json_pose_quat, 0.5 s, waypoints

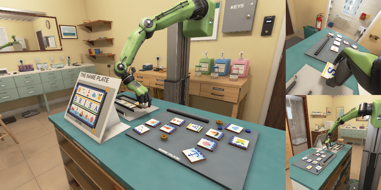R 25 -599 69, 1 26 -97, 100 -5 0, 34, tips 15 12 125, 15 77 125, 7 45 63, -10 42 56. Base. Camera 520 -1158 367, -64 70 -32, 75 66 -3
{"arm": {"position": [0.025, -0.599, 0.069], "rotation": [0.090, -0.717, -0.685, -0.093], "gripper": 0.034, "thumb": [0.015, 0.012, 0.125], "index": [0.015, 0.077, 0.125], "middle": [0.007, 0.045, 0.063], "ring": [-0.010, 0.042, 0.056]}, "base": [0.000, 0.000, 0.000]}

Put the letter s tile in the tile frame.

{"arm": {"position": [0.026, -0.599, 0.069], "rotation": [0.091, -0.717, -0.685, -0.093], "gripper": 0.019, "thumb": [0.015, 0.020, 0.123], "index": [0.015, 0.068, 0.124]}, "base": [-0.036, 0.000, 0.000]}
